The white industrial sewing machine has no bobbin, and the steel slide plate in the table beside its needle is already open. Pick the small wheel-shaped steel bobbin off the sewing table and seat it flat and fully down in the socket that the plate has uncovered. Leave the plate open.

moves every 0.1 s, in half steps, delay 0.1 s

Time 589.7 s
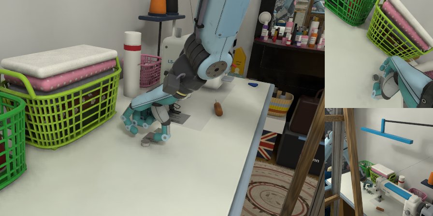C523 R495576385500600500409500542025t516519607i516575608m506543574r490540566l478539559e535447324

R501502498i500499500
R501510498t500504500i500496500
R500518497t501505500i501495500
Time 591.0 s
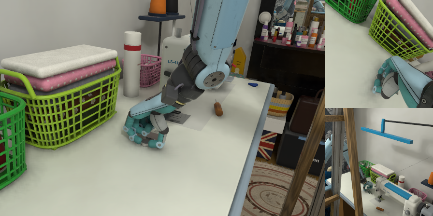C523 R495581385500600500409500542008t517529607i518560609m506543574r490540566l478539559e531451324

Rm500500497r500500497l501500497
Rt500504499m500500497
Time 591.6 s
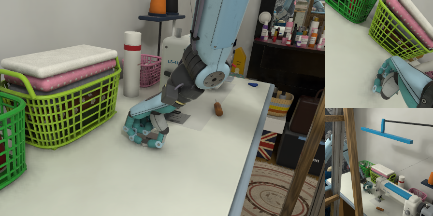C523 R495581385500600500409500542007t518530607i518561609m506544569r491540561l479540555e531451324

R503496500502500501500
R503482502503500500500
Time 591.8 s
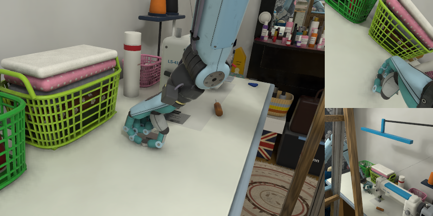C523 R495581385500600500409500542007t518530607i518561609m506544567r490540560l479540554e531451324

R509472515506500499500
R518464535508500496500e524474498
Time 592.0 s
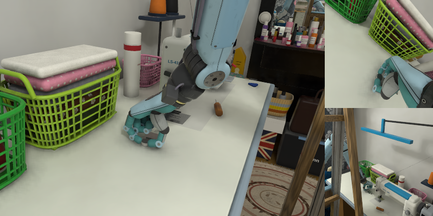C523 R495579385500600501409500542007t518530607i518561609m506544567r490541560l479541554e533450323

R531470555511500496500e517484508
R537482570512500494500
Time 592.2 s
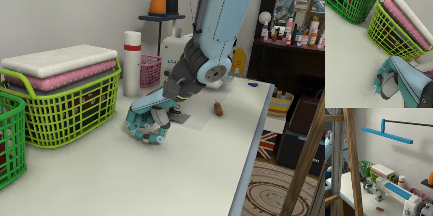C523 R497576388501600503409500542007t518530607i518560609m506543567r490541560l479541554e534448323

R539494574512500494500
R534502567512500494500
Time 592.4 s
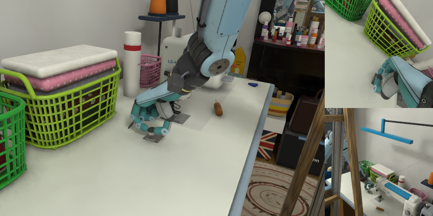C523 R500575393503600507409500542007t518530607i518560609m506543567r490541560l479541554e534449326

R528504552514502495500
R518502535514502495500
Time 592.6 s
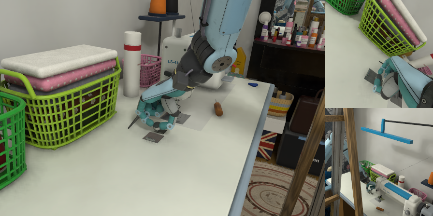C523 R502575399504599510409500542007t518530607i518560609m506543567r490541560l479541554e533450327

R511502519511500496500
R505500509508500496500
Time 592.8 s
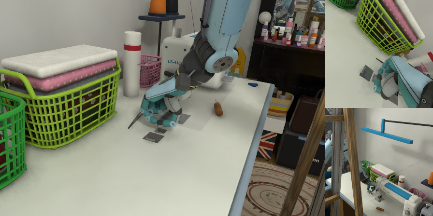C523 R504575402506599514410499543007t518530607i518560609m506543567r490541560l479541554e532451326

hold
hold
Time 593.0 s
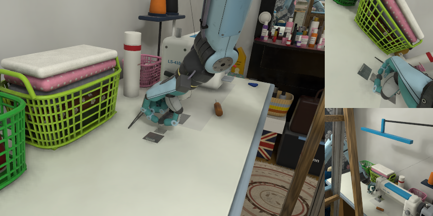C523 R504575403507599516409500542007t518530607i518560609m506543567r490541560l479541554e531452325

hold
R500512500
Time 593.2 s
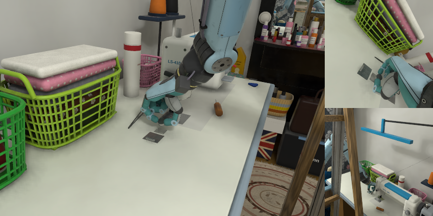C523 R504575403507598516409500542007t518530607i518560609m506543567r490541560l479541554e531452325

R500524500
R500532500
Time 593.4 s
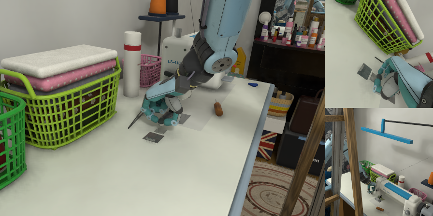C523 R504576403507598516409500542007t518530607i518560609m506543567r490541560l479541554e530453325

R500532500
R501526498
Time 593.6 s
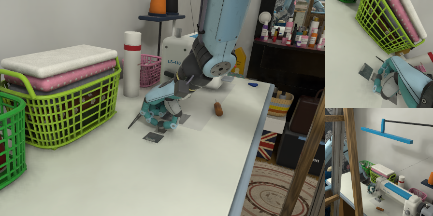C523 R504578403507598516409500542007t518530607i518560609m506543567r490541560l479541554e528455326

R501518498
hold
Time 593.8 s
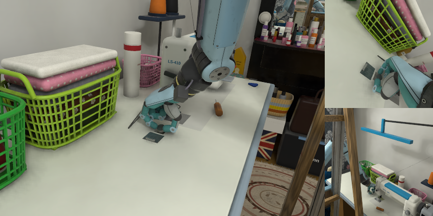C523 R504580403507598516409500542007t518530607i518560609m506543567r490541560l479541554e527457326

hold
hold
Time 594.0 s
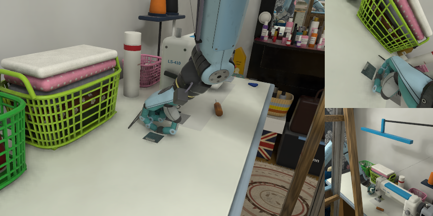C523 R504581403507598516409500542007t518530607i518560609m506543567r490541560l479541554e527457326

Rt500501499i501497498
R502504501t500499500i500499500
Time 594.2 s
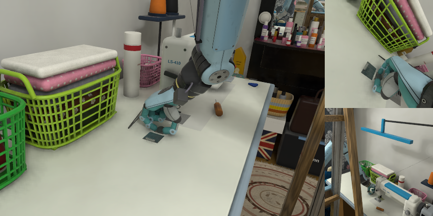C523 R504581403507598516409499542007t518530607i518560609m506543567r490541560l479541554e527457326

Ri500501500
R503502500t500499500
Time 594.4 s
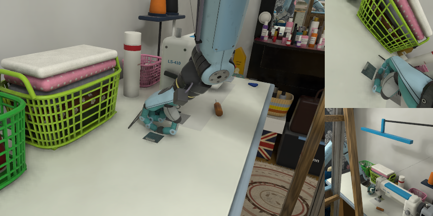C523 R504581403507598516409499542007t518529607i518560608m506543567r490541560l479541554e527457326

R501490498t500499500i500502501
R502474494t500498500i500503501
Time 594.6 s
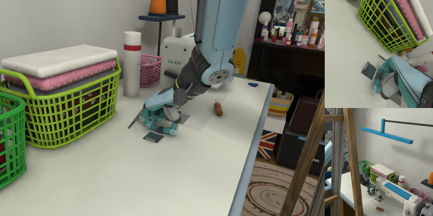C523 R504581403507598516409500542008t518529607i518560608m506543567r490541560l479541554e527457326

R504452482t499495500i499507500m500500501r500500501l500500501
R509434466t499492501i499510499m500500504r500500502l500500502
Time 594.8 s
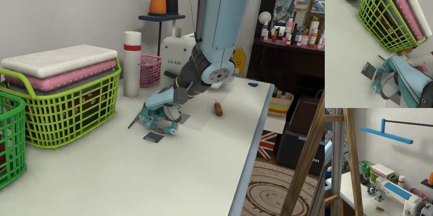C523 R504579402507598516409500542010t518527607i518563609m506543567r490541560l479541554e530454325

R513418444t498491500i498511499m500500505
R518412428t498492500i499509499m500500505r500500502l500500502e592404445
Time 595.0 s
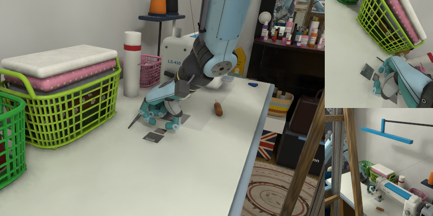C523 R504573399507598516409499542019t517522608i517570608m506543569r490541561l478541555e535447322

R520416426t499496499r500500502e596410446
R519430434t501500499m500500502r500500502l500500502e591422455
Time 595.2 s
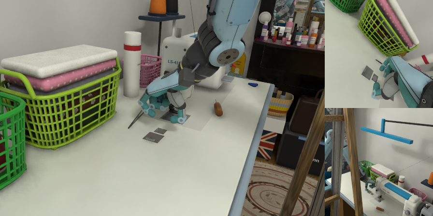C523 R506566393507598516409499542027t515517607i516575608m506543572r490540562l478540556e542440317

R515448448t501501499r500500502e576440471
R511464463r500500502e558458482
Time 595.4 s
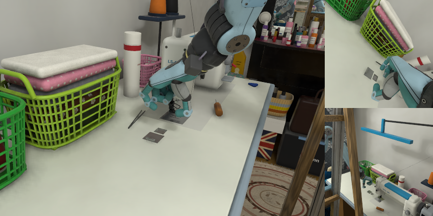C523 R507560388507598516409499543028t516517607i516577607m506543573r490540564l478540558e548435313

R508480481r500500502l500499501
hold
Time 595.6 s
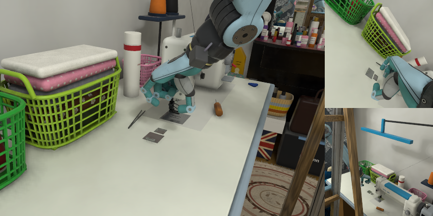C523 R508557385507598516409499542027t516518606i516577607m506543574r490540565l478540558e552432312

Rl501499501
hold
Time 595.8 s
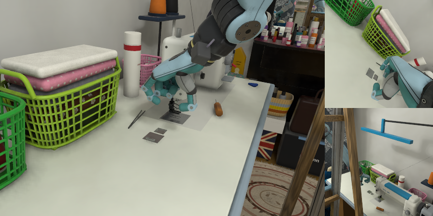C523 R508556384507598516409500542027t516518606i516577607m506543574r490540566l478539559e552432312

R500500500499500502500
hold
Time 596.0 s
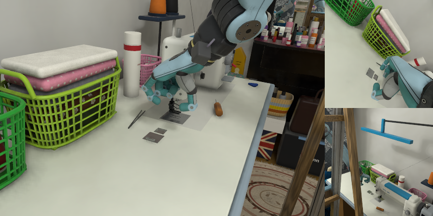C523 R508556384507598516409500542027t516518606i516577607m506543574r490540566l479539559e552432312

hold
R503502500
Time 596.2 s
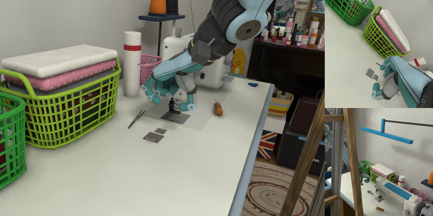C523 R508556384507599516409499542027t516518606i516577607m506543574r490540566l479539559e552432312

hold
hold
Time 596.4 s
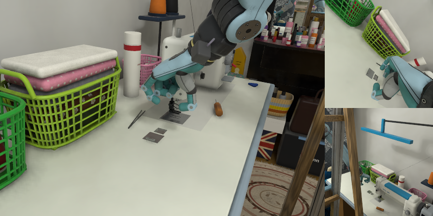C523 R508556384507599516409499542027t516518606i516577607m506543574r490540566l479539559e552432312

hold
hold
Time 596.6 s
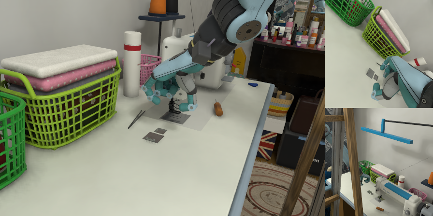C523 R508556384507599516409499542027t516518606i516577607m506543574r490540566l479539559e552432312

hold
hold
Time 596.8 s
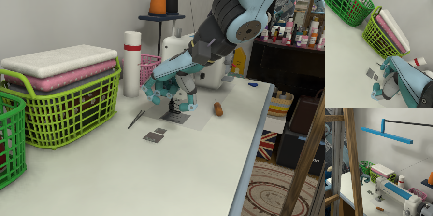C523 R508556384507599516409499542027t516518606i516577607m506543574r490540566l479539559e552432312

done
